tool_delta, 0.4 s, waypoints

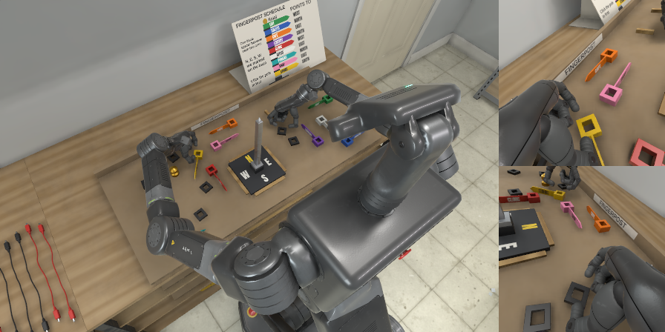R 137 967 785, -7 90 -43, -99 0 16, 26, tips 16 19 106, 16 75 107, 6 43 74, -10 40 66, -22 39 59. L -187 963 665, 42 91 -2, -5 0 -100, 25, tips 16 -19 106, 16 -75 107, 6 -43 74, -10 -40 66, -22 -39 60. Base. Camera 1004, 1 85 53, 100 -1 0

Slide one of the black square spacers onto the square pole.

R500500500500500500501t500500500i500500500m500500500r500500500l500500500 L489499523500500498501t501501500i500500500m500500500r500500499l500499500 B500500500
